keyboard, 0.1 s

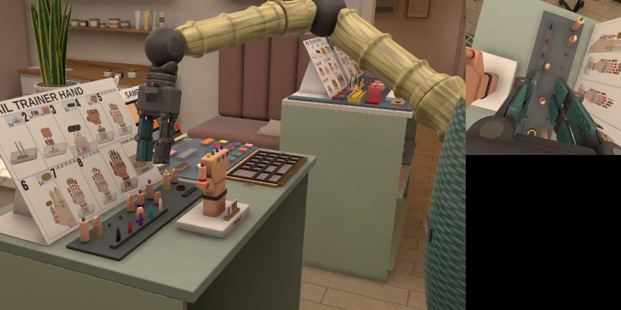R -166 334 1041, -10 96 -26, -92 1 39, 30. Camera 481, 1 30 95, 100 -2 0

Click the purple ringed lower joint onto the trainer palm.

> a11 f14 w9 k1
